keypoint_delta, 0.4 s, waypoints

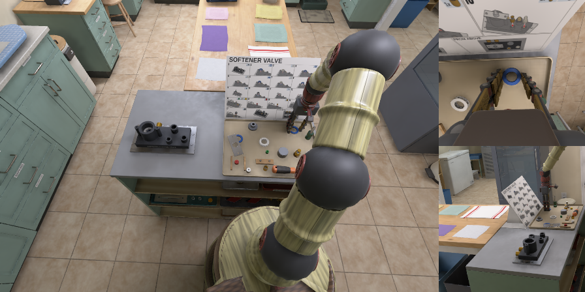R 370 837 607, 0 100 -1, 100 0 -4, 46. Camera 862, 0 86 52, 100 0 0

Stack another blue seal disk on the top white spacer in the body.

R492481500504500499495501500
